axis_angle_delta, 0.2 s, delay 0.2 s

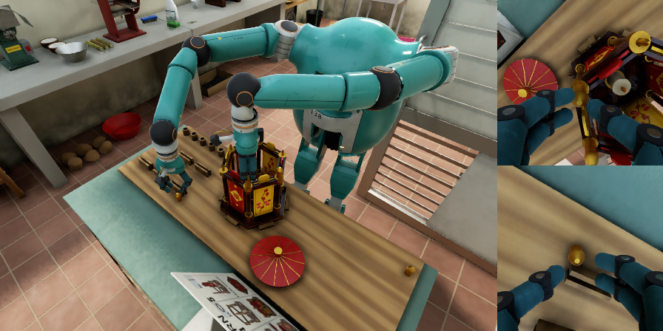R 577 -354 79, 2 -7 -100, 38 -92 7, 29, tips 0 -24 145, 12 22 147, -12 22 146. L 534 -91 255, 1 1 -100, -79 -61 -1, 12, tips 0 15 145, 12 -13 146, -12 -15 147. Base. Camera 960 189 776, -60 -39 -70, -52 85 -2

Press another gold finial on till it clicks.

right position: 0.0 0.0 0.0; rotation: 0.61 0.26 -0.75 0.1; gripper: 2.9; thumb: 0.0 0.0 0.0; index: 0.0 0.0 0.0; middle: 0.0 0.0 0.0
left position: 0.1 0.0 -0.3; rotation: -0.08 1.00 0.02 0.8; gripper: 0.0; thumb: 0.0 -0.7 0.0; index: 0.0 0.7 0.0; middle: 0.0 0.7 0.0
base: 0.0 0.0 0.0
